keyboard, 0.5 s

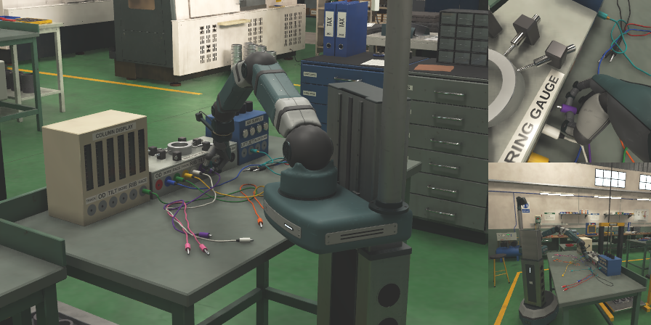R -120 738 2372, -54 82 -17, 57 51 65, 0, tips 14 36 105, 24 56 108, 7 45 61. Base. Camera 767, 0 28 96, 100 0 0

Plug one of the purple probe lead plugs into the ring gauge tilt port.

> a6 w4 k1 e1 thumb 1 4 -3 index 1 -3 -2
